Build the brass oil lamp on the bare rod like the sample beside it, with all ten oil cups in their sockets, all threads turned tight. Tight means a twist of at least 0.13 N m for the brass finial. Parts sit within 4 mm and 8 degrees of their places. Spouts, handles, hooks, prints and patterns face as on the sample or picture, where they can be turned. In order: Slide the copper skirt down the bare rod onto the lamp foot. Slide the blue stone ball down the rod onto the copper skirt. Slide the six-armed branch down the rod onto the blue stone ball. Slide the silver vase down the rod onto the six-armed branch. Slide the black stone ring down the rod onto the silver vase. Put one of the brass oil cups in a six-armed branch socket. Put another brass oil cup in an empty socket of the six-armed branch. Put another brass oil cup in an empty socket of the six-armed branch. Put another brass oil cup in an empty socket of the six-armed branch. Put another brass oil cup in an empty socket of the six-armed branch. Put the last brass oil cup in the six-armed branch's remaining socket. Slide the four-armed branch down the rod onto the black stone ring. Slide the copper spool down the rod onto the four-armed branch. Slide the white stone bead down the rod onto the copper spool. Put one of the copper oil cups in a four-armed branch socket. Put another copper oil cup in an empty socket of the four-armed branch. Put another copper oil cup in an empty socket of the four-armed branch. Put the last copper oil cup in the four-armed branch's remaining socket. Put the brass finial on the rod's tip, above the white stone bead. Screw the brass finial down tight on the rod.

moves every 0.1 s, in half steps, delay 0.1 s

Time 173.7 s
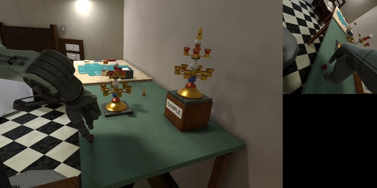C522 R460578362526597504484501599024t519527648i519586650m508553589r486548580e380516371

R499524510
R499528510t500504500i500496500
R499526505t500503500i500496500
R498516501t500503500i500496500
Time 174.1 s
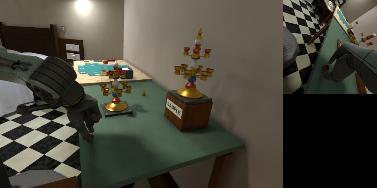C522 R460582364525597504484501599017t519531648i520583650m508553589r486548580e379516371

Rt500503500i500495500
Rt500503500i500495500
Rt500504500i501495500
Ri501495500
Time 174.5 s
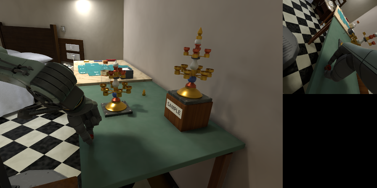C522 R460584364526597504484501599010t519535648i521577650m508553589r486548580e379516371

Rt500499500i500499500
Rt500503499i500496499m500500499r500500499
Rt501508498i501493498m500500496r500500496
R501498502t501510497i501491497
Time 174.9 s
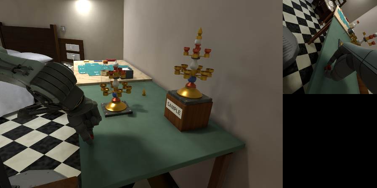C522 R460584364526597504484501599009t519536648i521575650m508553589r486548579e379516371

R502486503501500502500m500500496r500500496
R505470509502502503500t501510498i501491498m500500496r500500497
R510452524503502505500m500500496r500500497
R515438540501504506500m500500496r500501497
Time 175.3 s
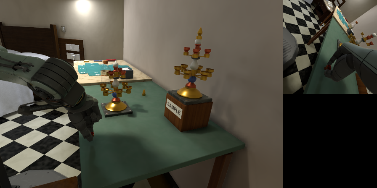C522 R461580365524597504485499599007t519537648i521574650m508553583r486549574e379516370

R517432555501506509500m500500496r500501497
R516432565501506509500
R511432570499508505500m500500497r500501497
R506434573498508504500
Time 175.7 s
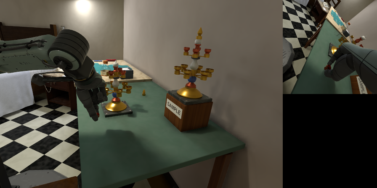C522 R463567376519598503489499599007t519537648i521574650m508553579r486550571e379516369

R498436575498508504500m500501497r500501498
R493436574497508502500
R487434573496508500500r500501499
R484434570497510499500
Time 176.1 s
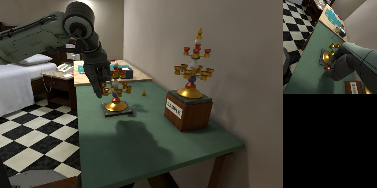C522 R463552392516599498495503600008t519537648i521574650m508554576r486551568e378516367

R483436573501510497500
R487442575502510496500
R497454581501512495500
R507470586503514493500
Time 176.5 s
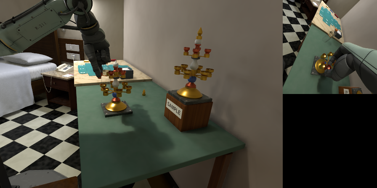C522 R459538408517598494503505600008t519537648i521574650m508554575r486551568e378516365

R518488585507516491500
R522502576507516489500
R517514553506512490500
R511518526505508492500
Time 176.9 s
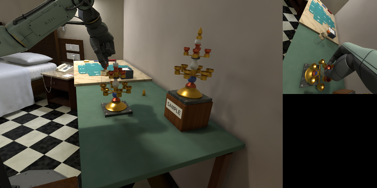C522 R462534427523597494515503599008t519537648i521574650m508554575r486551568e382516364

R505512509
R503504501
hold
hold
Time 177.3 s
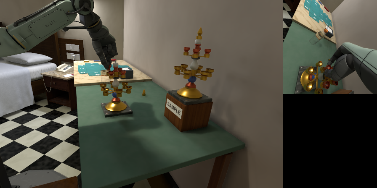C522 R464536430525597495519500598008t519537648i521574650m508554575r486551568e382516363

R499508498502500499500
R499516498
R501518497502500499500
R502514499
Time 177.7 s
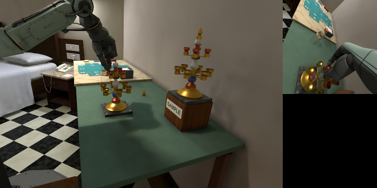C522 R464539430526597496519499598008t519537648i521574650m508554575r486551568e380516362

R500508500
hold
hold
hold
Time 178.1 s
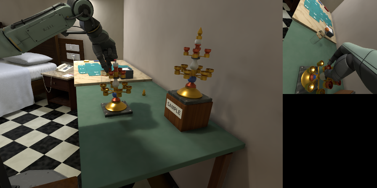C522 R464540430526596496519499598008t519537648i521574650m508554575r486551568e379516362

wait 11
Rt501505499i501494498
Rt500501500i500499500
Rt500499500i500501500
hold
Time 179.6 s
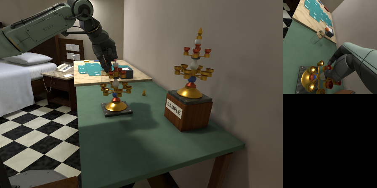C522 R464540430526596496519499598009t519536649i521575651m508554575r486551568e379516362

Rt500499500i500501500
Ri500501500
Rt500496500i499504500
Rt500494500i499506500m500500502r500498505
Rt500496500m500498509r500499506
Rm500499506r500499506
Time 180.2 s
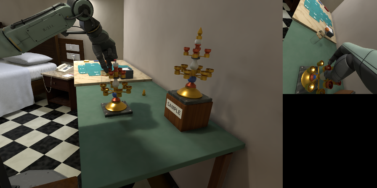C522 R464540430526596496519499598016t519532649i520580651m508554576r486551569e379516362

Rm500499509r500499506
Rr500499505
Ri500499499m500500506r500499504
hold
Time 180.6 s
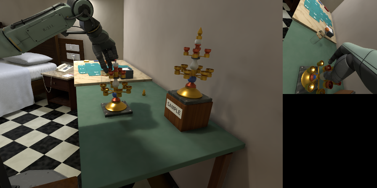C522 R464540430526596496519499598018t519530649i520583651m508552586r486549577e379516362

hold
hold
R500486500501504502500t501499500i500502500
R500472504499510503500t501497500i500503500
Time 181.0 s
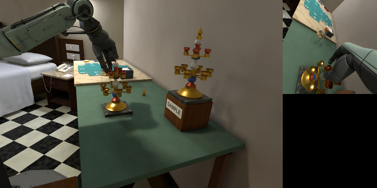C522 R464540430526597496519499598018t519530649i520582650m508552589r486548579e379516362

R506468515498520504500
R515470526499528505500t500498500
R526480540501532506500
R536494553501534506500
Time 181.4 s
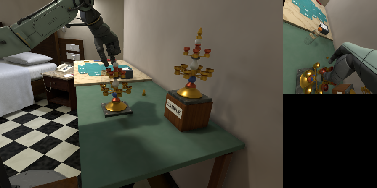C522 R467533435520597491539500592022t520527649i520585650m508552589r486548579e387516366

R543508561501534506500
R545518564504534507500
R546526561506534506500
R546534554507534503500
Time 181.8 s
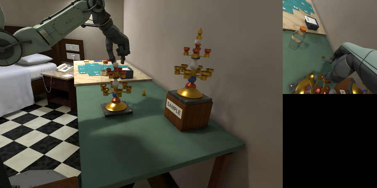C522 R476537449512599488562502579022t520527649i520585650m508552589r486548579e398516376

R546540547507534503500
R546546542507534503500
R547550540507536503500
R548554537505534501500
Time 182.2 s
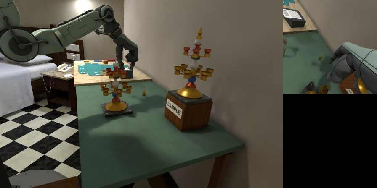C522 R486547459505599490581502559022t520527649i520585650m508552589r486548579e404514384

R548556537507534500500
R548558537508536502500
R548560537508536502500
R548562537507534500500
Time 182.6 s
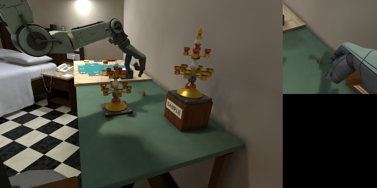C522 R495557467501600493592501538022t520527649i520585650m508552589r486548579e410511391

R547562535507534500500
R542558531506532499500
R528546520506526499500
R516532511506520499500
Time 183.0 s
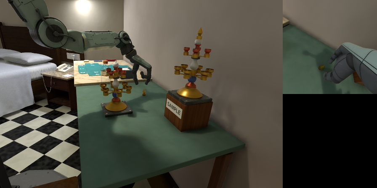C522 R505570475499600498599501515022t520527649i520585650m508552589r486548579e418505402

R507518503503512498500
hold
hold
hold
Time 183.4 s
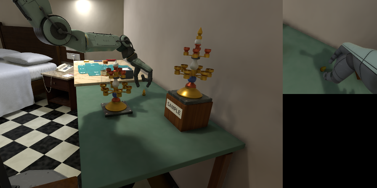C522 R506573476500600500600500507022t520527649i520585650m508552589r486548579e421503405

R504510500t500503500
R508520502t500506500i500496500
R508528502
R508532502t500505500i500496500
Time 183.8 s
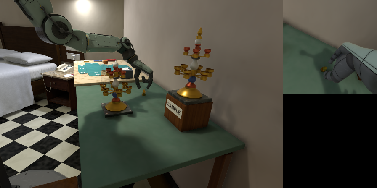C522 R507577476500600500600500507016t520532649i520582650m508552589r486548579e422502406

R507530500t500504500i500496500
R504526500t500504500i500496500
R500524500t500504500i501496500
R498520501t500504500i501496500
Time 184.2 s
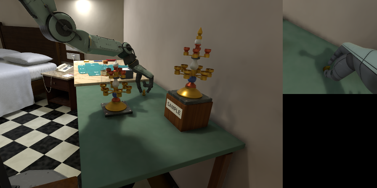C522 R508584476500600500600500507009t520537649i521577650m508552589r486548579e424500408

R500510500t499504500i500496500
Rt500505500i500496500
Rt500499500i500496500
Rt500502499i500498499
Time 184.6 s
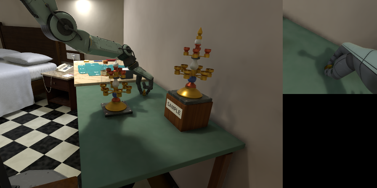C522 R508585477500600500600500507004t520540649i521574650m508552589r486548579e425500409

Rt501508498i501494498m500500498r500500498
Rt501514496i501491497m500500496r500500496
Ri502490497
Rt501512496i502489497m500500496r500500497
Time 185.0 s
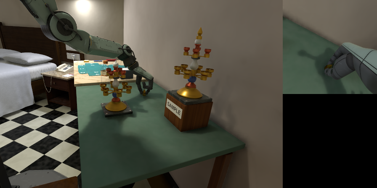C522 R508585476500600500600500507001t520542648i521573650m508552586r486549576e425500409

Rm500500496r500500497
Rm500500496r500500497
R500498500m500500496r500501497
R497486495500494500500m500500496r500501497
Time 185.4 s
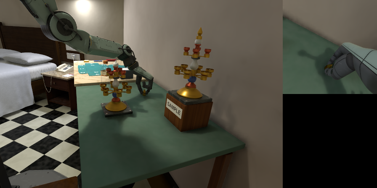C522 R508585476500600500600500507001t520542648i522573650m508553581r486549572e425500409

R494470490500488500500
R487456482500484500500m500501497r500501497
R482448474500480500500
R479446468501476502500
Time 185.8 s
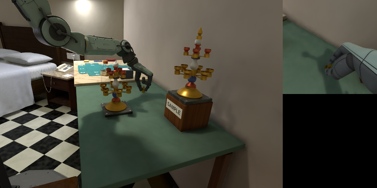C522 R506578473500600500599500517001t520542648i522573650m509553577r486550569e421504403

R474440464501474502500m500501499r500502499
R471436459500472500500
R468430454500468500500
R468426449498466501500
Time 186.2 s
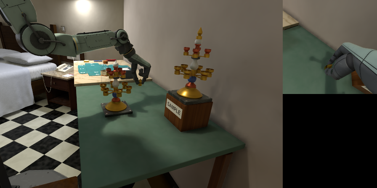C522 R499562464501600500592499540002t520542648i522573650m509554576r486552568e411511388

R464424447499464503500
R464424447499464503500
R463424445498464501500
R463424445498464501500
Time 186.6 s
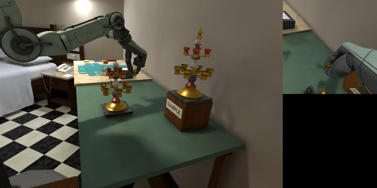C522 R491545452501600500577499563002t520542648i522573650m509554576r486552568e405514380

R462426444499464503500
R462426444499464503500
R461430442499464503500
R460438440499464503500
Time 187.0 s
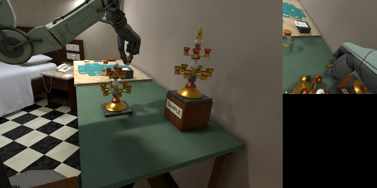C522 R483529439501600501557499582002t520542648i522573650m509554576r486552568e404515375

R458450441498468504500
R461466446498472504500
R472488461499478503500
R484508477499486503500
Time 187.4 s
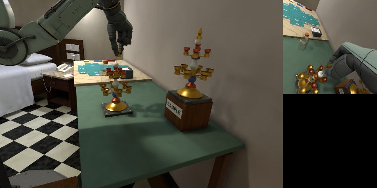C522 R475521428501600501540499592002t520542648i522573650m509554576r486552568e403515373

R494512490
hold
hold
hold
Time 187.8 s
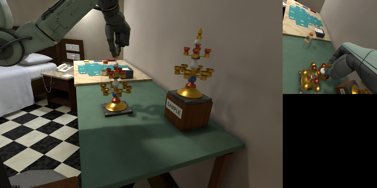C522 R474523426500600500536500593002t520542648i522573650m509554576r486552568e402515372

R498506497503500501500
R497512495504500500500
R497512495
R499510498502500499500
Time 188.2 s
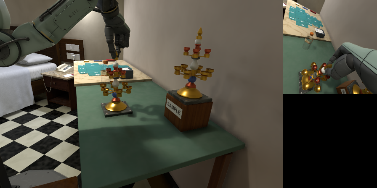C522 R473524426500600502536498593002t520542648i522573650m509554576r486552568e400516371

R500510500
R500510500500502500500
R500506500500516500500t502510497i501488496
R500504500500530500500
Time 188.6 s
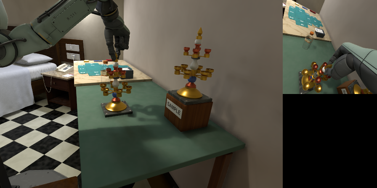C522 R473526426500600503538497593002t520542648i522572650m509554576r486552568e399516370

R500504500500536500500
R497504499499536498500
R497504499499536498500
R500504500500534500500
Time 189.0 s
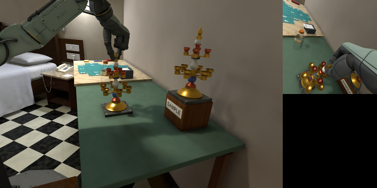C522 R473526426502600503563497577002t520542648i521572650m509554576r486552568e391516368

R500504500500522500500
hold
hold
R500500500
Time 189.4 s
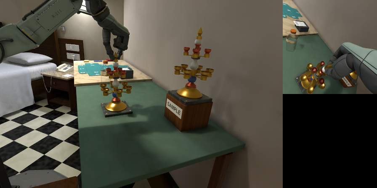C522 R473526426502600503570497571002t520542648i521572649m509554576r486552568e390516368

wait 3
Rt502510497i502491497
Rt501504499i501496499
Rt500499500i500501500
hold
Rt500499500
Rt500499500i500501500
Rt500498500i499502500
Rt500492500i499507500m500500502r500499502
Rt500488500i498512500m500498505r500497507
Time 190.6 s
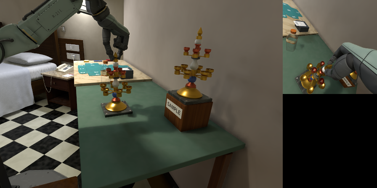C522 R473526426502600502570497571007t520539648i521575650m509554576r486552568e390516368

Rt500487500i499512500m499498509r500497508
Rt500488500i499511500m499500507r500498508
Rt500489500i500510500m500500507r500499505
Rt500492500i500508500m500500503r500500503
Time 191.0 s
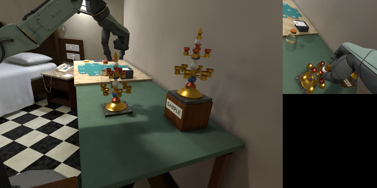C522 R473526426502600502570497571026t520525648i520589650m508553584r486549576e390516368

Rt500495500i500504500m500500503
Rm500500502r500500501
hold
R501500502
R507508508494500506500
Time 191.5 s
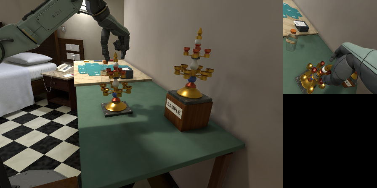C522 R473526426502600502570497571038t520517648i519596650m508553589r486548579e390516368

R515516514488500512500
R521520520484500516500
R520518523484500516500
R514510515489500509500
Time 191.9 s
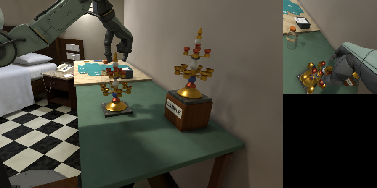C522 R475529428494600495570508571038t520517648i519596650m508553589r486548579e398516372

hold
hold
hold
R501500513
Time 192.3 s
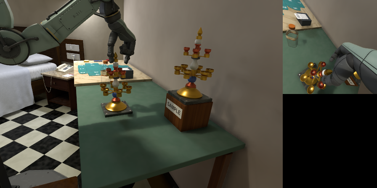C522 R477530430490599490570514570039t520516648i519596650m508553589r486548579e402515375

R502500527
R505500527
R509498523t501506500
R513498518t500508500
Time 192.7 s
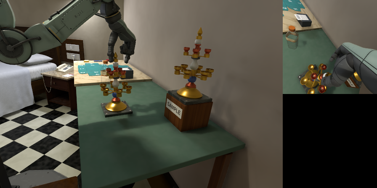C522 R477530434490599490570514570045t520510649i519596650m508553589r486548579e403515376

R518500515t498510500
R520500509t496510500
R520500502t495508500
R520500495
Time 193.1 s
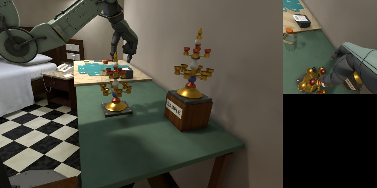C522 R480530437490599490570514570037t524518649i519596650m508553589r486548579e406514379

R519502489t493502499
R514502485t493499499
R509504480t493496499
R503502477t494493500
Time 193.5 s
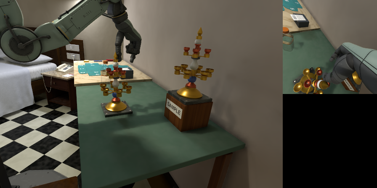C522 R483530436490599490570514570030t521525648i519596650m508553589r486548579e409513379

R496502477t496491500
R490502480t499490500
R486502485t502492500
R483502491t503493501
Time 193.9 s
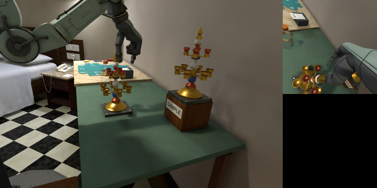C522 R483530432490599490570514570036t514519648i519596650m508553589r486548579e407514377

R481502495t505494501
R479500501t506496501
R479500508t508498501
R483500515t508501501
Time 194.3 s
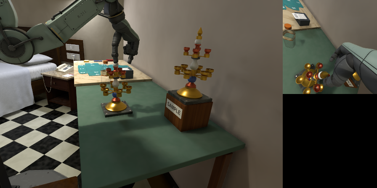C522 R480530431490599490570514570044t514511648i519596650m508553589r486548579e404515376

R490500518t508504501
R496500521t507507500
R502500520t504509500
R507500516t501510500
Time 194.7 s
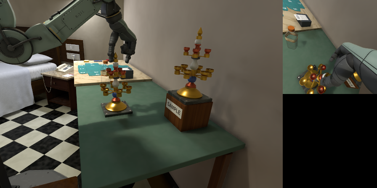C522 R478530434490599490570514570046t522509649i519596650m508553589r486548579e404515377

R513500513t499509500
R517500509t498508499
R521500504t497506499
R520500498t496503499
